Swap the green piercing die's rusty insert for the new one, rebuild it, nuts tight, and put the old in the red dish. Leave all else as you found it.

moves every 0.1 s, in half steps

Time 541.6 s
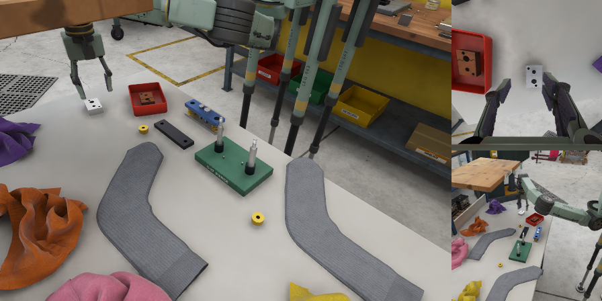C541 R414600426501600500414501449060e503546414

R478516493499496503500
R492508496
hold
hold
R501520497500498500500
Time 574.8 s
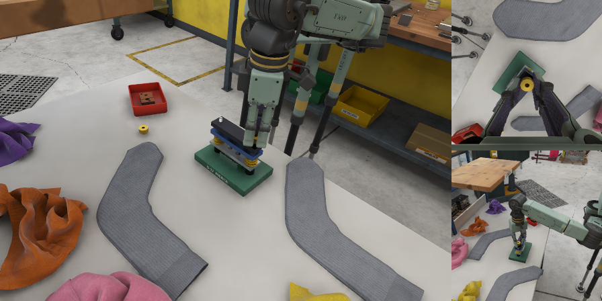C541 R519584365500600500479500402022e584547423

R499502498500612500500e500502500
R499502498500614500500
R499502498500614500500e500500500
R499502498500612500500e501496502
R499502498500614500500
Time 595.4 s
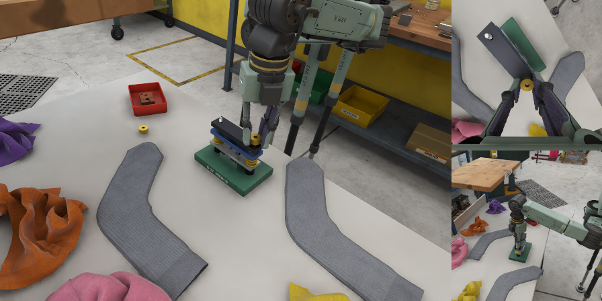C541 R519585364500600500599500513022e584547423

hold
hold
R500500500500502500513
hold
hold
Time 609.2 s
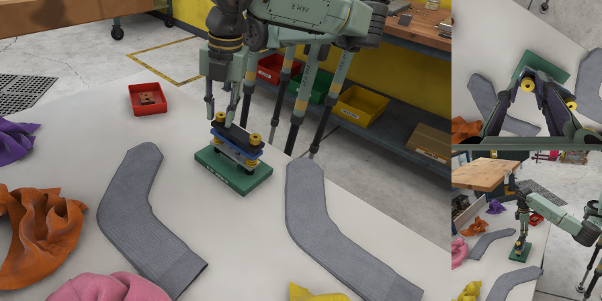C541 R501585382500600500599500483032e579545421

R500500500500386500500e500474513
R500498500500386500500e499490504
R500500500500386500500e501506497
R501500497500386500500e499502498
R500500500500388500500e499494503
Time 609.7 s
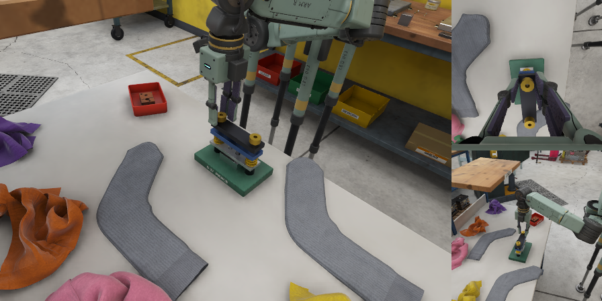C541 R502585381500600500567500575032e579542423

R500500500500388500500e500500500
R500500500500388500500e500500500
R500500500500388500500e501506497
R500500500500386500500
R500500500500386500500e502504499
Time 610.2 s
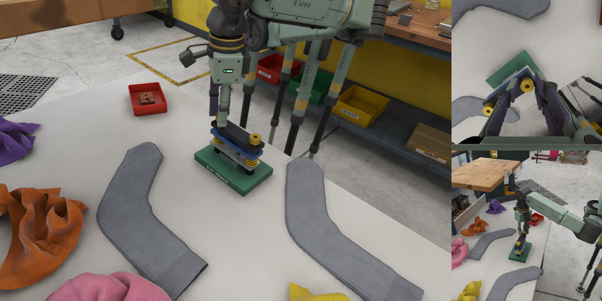C541 R501585381500600500474500597032e579541423

R501500502500388500500
R501500502500386500500e501510496
R500500500500388500500
R500500500500388500500e499502498
R502500499500386500500e500500500
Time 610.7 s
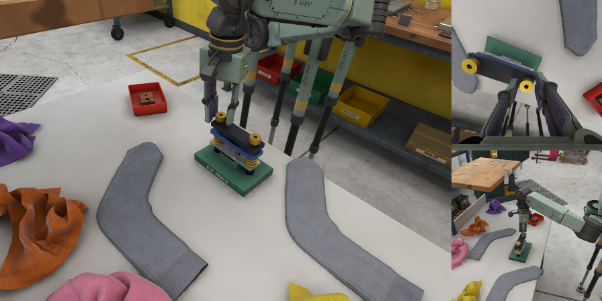C541 R502585381500600500405500530032e580541423

R501500502500388500500e501506497
R500500500500390500500e500500500
R500500500500388500500e499504498
R500500500500386500500e497502499
R500500500500386500500e499494503
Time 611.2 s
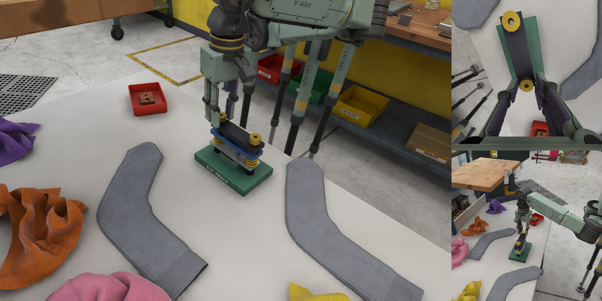C541 R502585382500600500422500437032e580542423

R498500501500386500500e497498499
R500500500500386500500e498496501
R500502500500388500500e498498501
R500500500500396500500e499494503
R498500501500432500500
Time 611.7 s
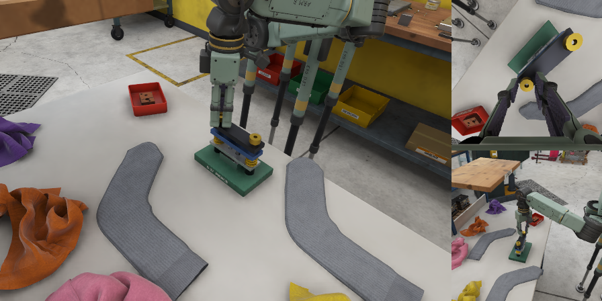C541 R501585382500600500509500400032e580541424

hold
hold
hold
R502500499500500500486
hold
hold
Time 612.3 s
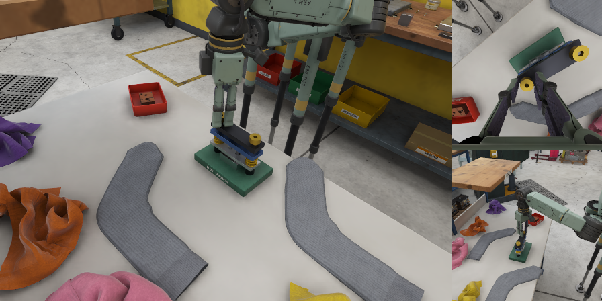C541 R502585382500600500522500402028e580540424

hold
hold
hold
R500500500500524500500
R500500500500566500500
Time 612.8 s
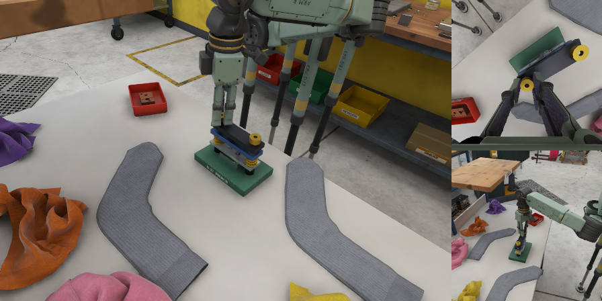C541 R501585382500600500517500401022e580541424

R500500500500600500500
R500500500500612500500
R500500500500614500500
R500500500500612500500e498510494
R499500498500600500500
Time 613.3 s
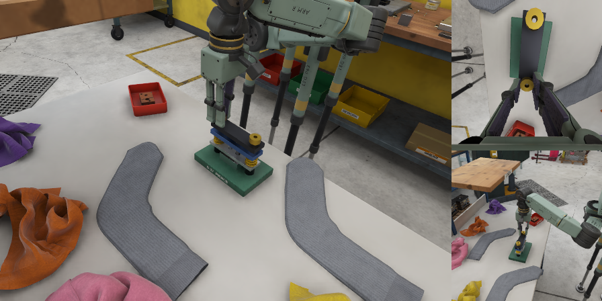C541 R502585382500600500430500429022e580548421

R499500498500568500500
R499500498500546500500e499502498
R499500498500538500500e500484506
R499500498500536500500
R499500498500536500500
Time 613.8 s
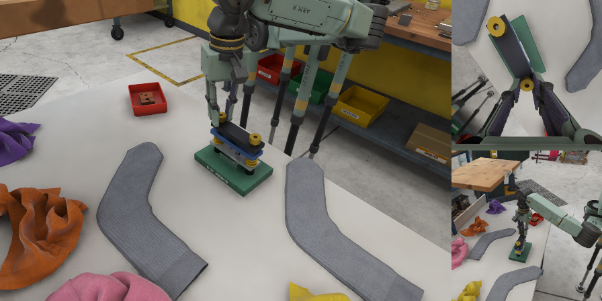C541 R502585382500600500405500468022e580547421

R499500498500552500500
R499500498500582500500e498494501
R499500498500604500500e499492503
R499500498500610500500e498496501
R499500496500612500500e497500499
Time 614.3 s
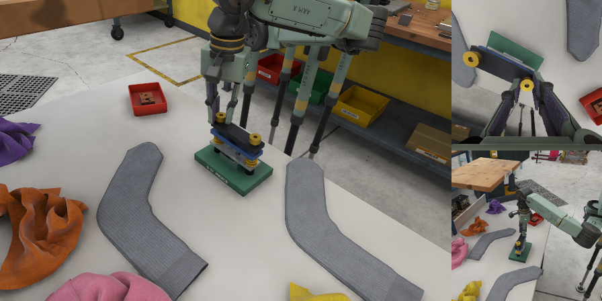C541 R502585382500600500408500539022e580548421

R497500499500614500500e497504497
R497500499500614500500e498494501
R497500499500612500500
R497500499500614500500e497502497
R497500499500612500500e498498501
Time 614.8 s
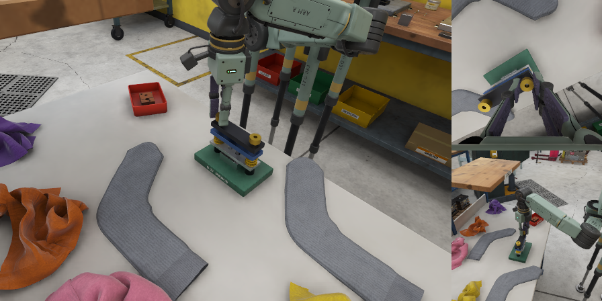C541 R502585381500600500483500599022e580548420

R497500499500598500500
R497500499500570500500
R496500499500548500500e499502498
R496500501500538500500e500482506
R496500501500538500500e501480508
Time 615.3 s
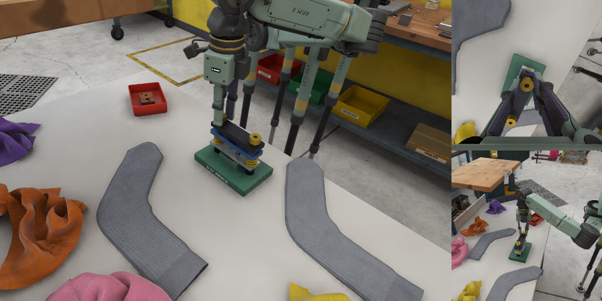C541 R502585381500600500542500591022e579548420

R498500501500538500500
R498500501501552502500
R496500501501580502500e499502498
R496500501500604500500e500500500
R496500501500612500500e498496501
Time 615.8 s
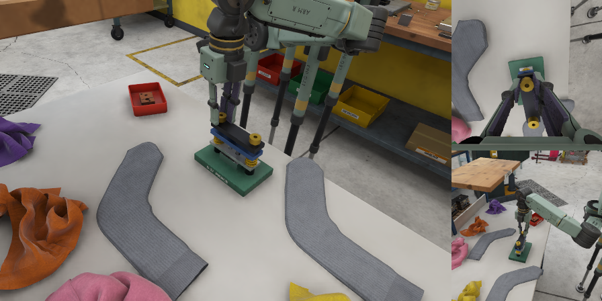C541 R502585381500600500585500552022e580548420

R498500501500614500500e498498501
R498500501500612500500e499504498
R499500503500614500500e501496502
R499500503500616500500e499502498
R499500503502612499500
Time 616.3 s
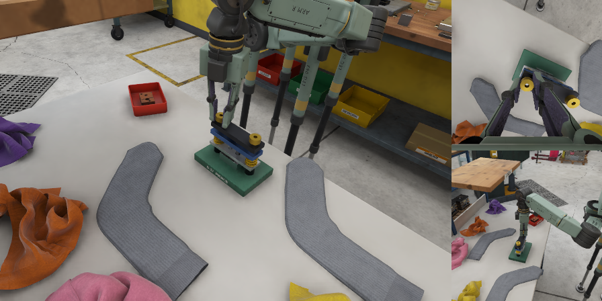C541 R502585381500600500589500455022e580548420

R501500502502612499500
R501500502500588500500
R501500502500546500500
hold
hold
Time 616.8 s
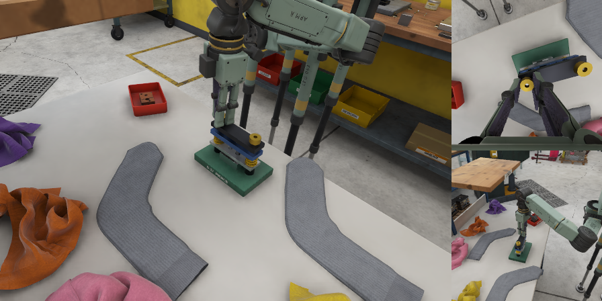C541 R501585382500600500548500412022e579553418

hold
R500500500500498500510
hold
hold
hold
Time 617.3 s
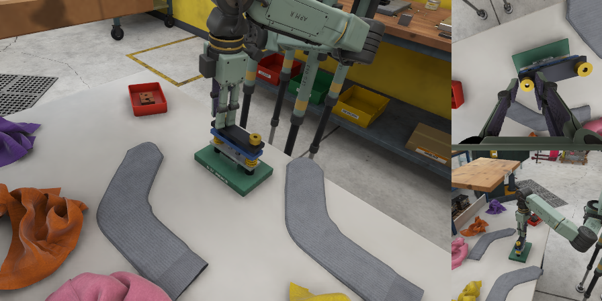C541 R501585382500600500548500413032e579553418

R500500500500476500500
R500500500500432500500e504476511
R500498500500398500500
R500498500500388500500
R500500500500384500500
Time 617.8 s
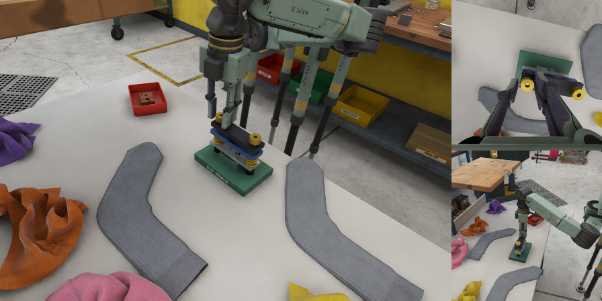C541 R501585382500600500589500455032e579548420

R500500500500386500500e502460518
R500500500500384500500
R500500500501386502500e502488506
R499500498501384502500e503498503
R499500498500386500500e501510496
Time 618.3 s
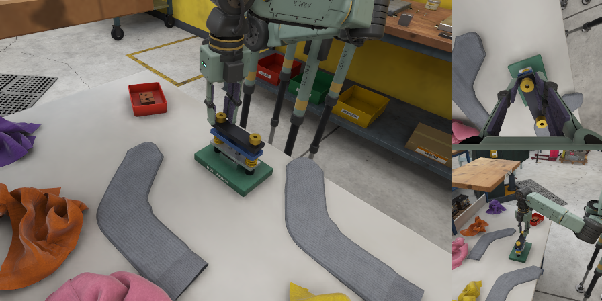C541 R501585381500600500585500553032e580542423

R500500500499388498500
R500500500500386500500e502502499
R502500499500384500500e503498503
R502500499500384500500e501508497
R500500500500384500500e501498502
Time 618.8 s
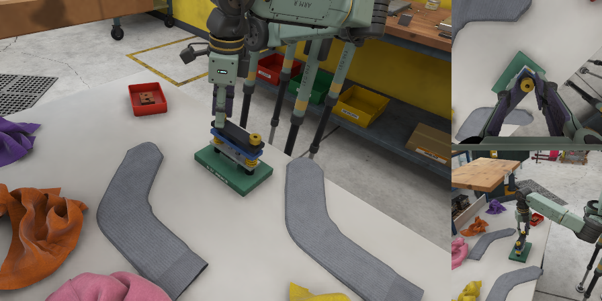C541 R502585381500600500500500600032e580542423

R500500500500386500500e501506497
R501500502500384500500e500500500
R500500500500384500500e501498502
R500500500500386500500e501496502
R500500500500384500500e500500500
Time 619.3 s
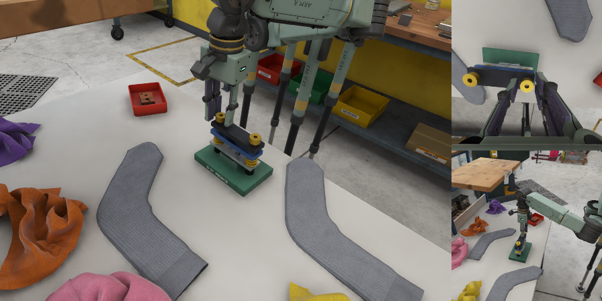C541 R502585381500600500415500553032e580541423

R501500502500386500500e499504498
R501500502500386500500e499502498
R500500500500388500500e499502498
R500500500500386500500e499492503
R500500500500384500500e498498501
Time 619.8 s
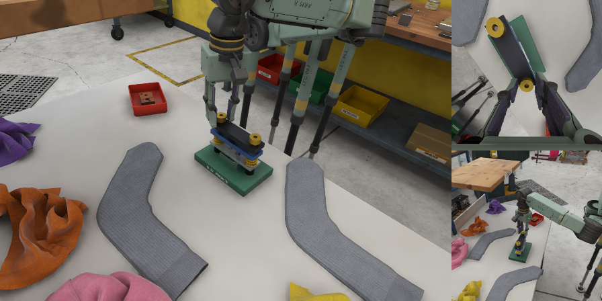C541 R502585381500600500410500457032e580542423

R500498500500384500500e499496503
R500500500500386500500e499508496
R500500500500386500500e497498499
R498500501500410500500e499500498
R500500500500450500500
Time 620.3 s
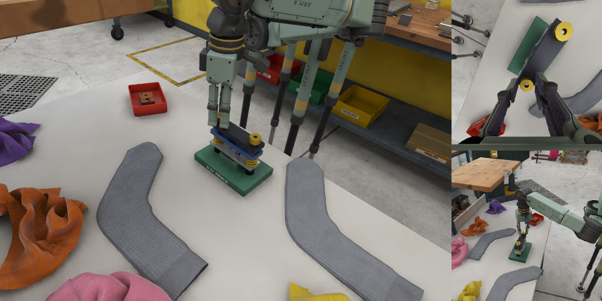C541 R502585382500600500484500401032e580541423

hold
hold
hold
R500500500500502500482
hold
hold
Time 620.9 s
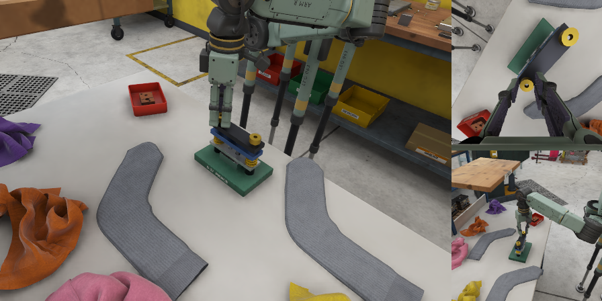C541 R502585382500600500490500400027e580542423

hold
hold
hold
hold
hold
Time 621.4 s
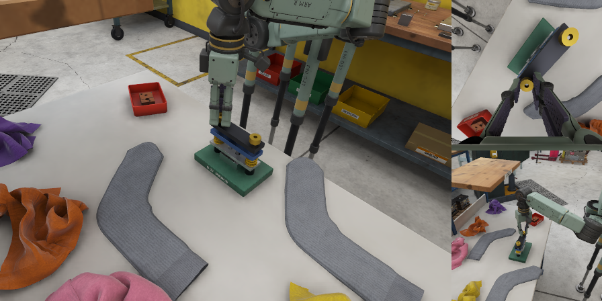C541 R502585382500600500490500401022e580542423

R500500500500524500500
R500500500500566500500
R500500500500600500500
R500500500500612500500
R500500500500616500500e500516494
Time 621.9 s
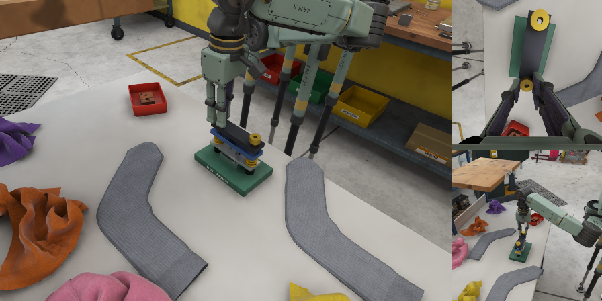C541 R502585382500600500436500423022e580547421

R500500500500616500500
R500500500500614500500e498496501
R500500500500614500500e498496501
R500500500500616500500e498496501
R499500498500614500500e500500500
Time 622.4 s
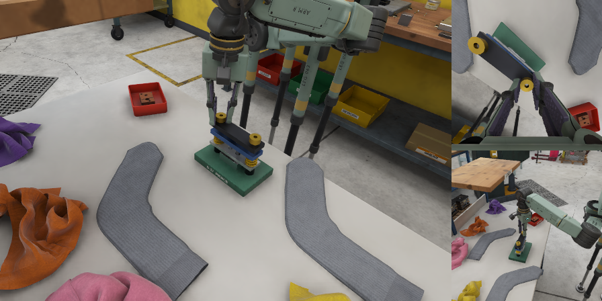C541 R502585382500600500401500515022e580548421

R499500498500616500500
R499500498500616500500e498496501
R499500498500616500500
R499500498500614500500e499492503
R499500498500614500500e498496501
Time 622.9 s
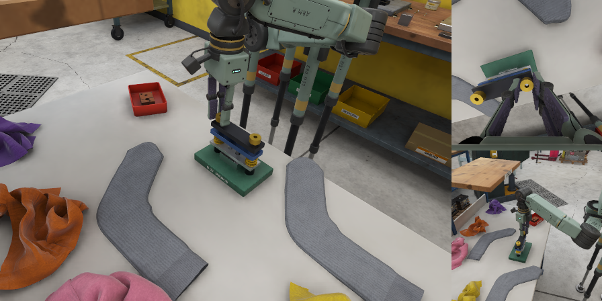C541 R502585382500600500461500592022e580548420

R497500499500616500500e498496501
R497500499500616500500e500498500
R497500499500614500500
R497500499500614500500e501496502
R497500499500616500500
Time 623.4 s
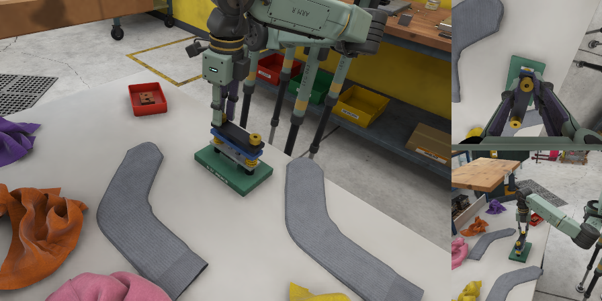C541 R502585381500600500558500581022e579548420

R498500501500616500500e499492503
R498500501500614500500e500498500
R498500501500616500500e501496502
R498500501500616500500e498496501
R498500501501594502500
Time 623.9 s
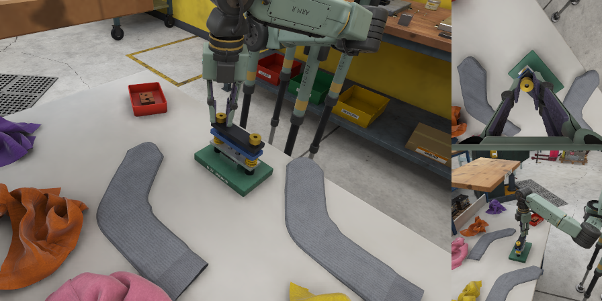C541 R502585381500600500600500495022e580548420

R498500501501552502500
R500500500500470500500
hold
hold
hold
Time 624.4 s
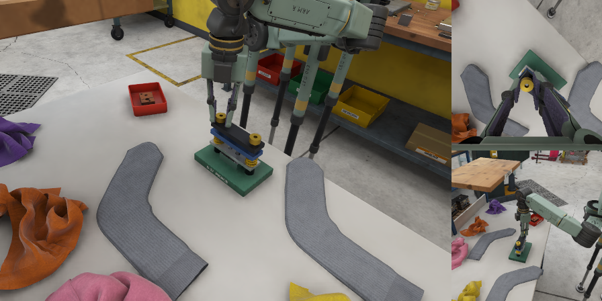C541 R502585381500600500600500492022e580547421

hold
R500500500500524500500
R500500500500548500500e499508496
R500500500500542500500
hold
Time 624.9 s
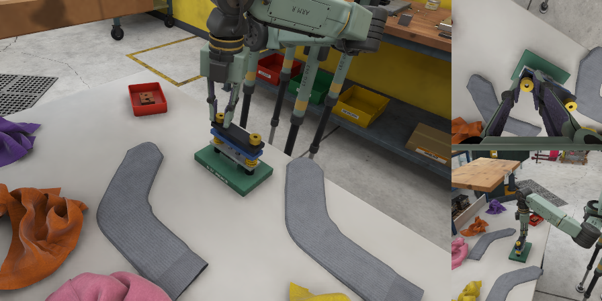C541 R502585381500600500596500472022e580548420

R500500500500508500500
hold
hold
R500500500500504500513
hold
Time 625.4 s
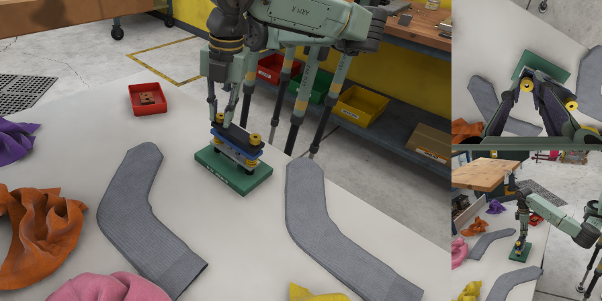C541 R502585381500600500596500470023e580548420

hold
hold
hold
hold
R504494499
